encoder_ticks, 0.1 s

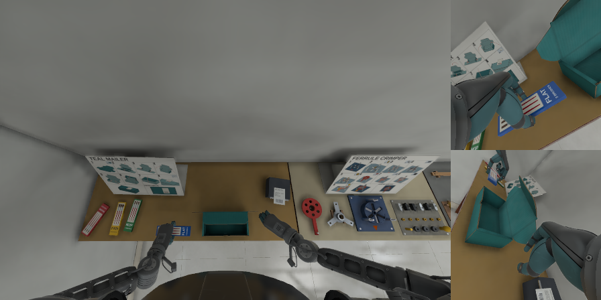R joints -18 70 -65 119 -80 -25 91, 174 -198 878, 32 7 -94, 51 83 24, 16, tips 15 25 124, 15 69 126, 6 43 74, -10 40 66. L joints -39 63 -51 121 -52 -53 105, 112 258 850, 0 0 -100, -100 1 0, 25, tips 15 -18 124, 15 -73 125, 7 -44 63, -10 -42 56. Torso joints 557. Base. Head 0 69. Camera 216 0 1696, 36 0 -93, 0 -100 0
1839,2842,1312,3406,1136,1765,3085,16,15,25,124,15,69,126,6,43,74,-10,40,66,1606,2759,1462,3424,1462,1450,3245,25,15,-18,124,15,-73,125,7,-44,63,-10,-42,56,557,0,0,2048,2047,2830

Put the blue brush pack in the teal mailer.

1840,2841,1312,3403,1133,1766,3088,16,15,25,124,15,69,126,6,43,74,-10,40,66,1636,2667,1427,3433,1476,1405,3148,10,16,-29,122,16,-63,123,7,-44,63,-10,-42,56,559,0,0,2048,2048,2830
